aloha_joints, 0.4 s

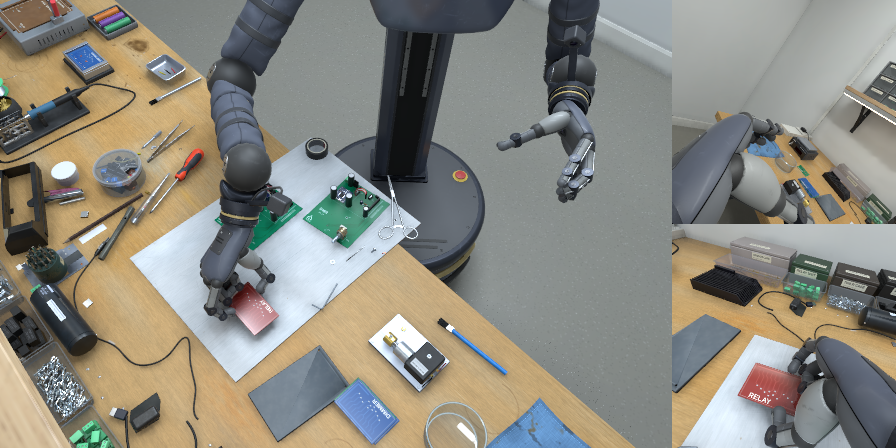R joints 26 32 -18 94 16 -70 72, 647 -313 21, 32 33 -89, 72 -69 0, 28, tips 16 18 107, 16 77 108, 6 45 65, -10 42 57, -22 41 52. L joints -7 16 -10 139 8 -40 82, 485 113 202, 59 -79 -19, -81 -55 -21, 96, tips 15 12 123, 21 -106 124, 4 -106 125, -13 -107 122, -28 -104 102. Torso joints 607. Camera 1020 -161 795, -57 -2 -82, -4 100 1
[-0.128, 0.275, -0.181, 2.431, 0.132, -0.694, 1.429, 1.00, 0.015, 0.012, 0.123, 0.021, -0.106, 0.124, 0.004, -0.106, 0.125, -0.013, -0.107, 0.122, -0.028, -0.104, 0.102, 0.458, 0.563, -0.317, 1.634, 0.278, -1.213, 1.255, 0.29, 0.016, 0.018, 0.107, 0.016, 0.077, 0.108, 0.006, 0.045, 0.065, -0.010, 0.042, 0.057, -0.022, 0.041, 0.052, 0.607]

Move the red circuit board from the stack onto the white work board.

[-0.126, 0.274, -0.182, 2.432, 0.131, -0.695, 1.429, 1.00, 0.015, 0.012, 0.123, 0.021, -0.106, 0.124, 0.004, -0.106, 0.125, -0.013, -0.107, 0.122, -0.028, -0.104, 0.102, 0.425, 0.561, -0.317, 1.606, 0.266, -1.155, 1.258, 0.14, 0.015, 0.022, 0.105, 0.017, 0.072, 0.106, 0.006, 0.044, 0.065, -0.010, 0.042, 0.057, -0.022, 0.041, 0.052, 0.607]
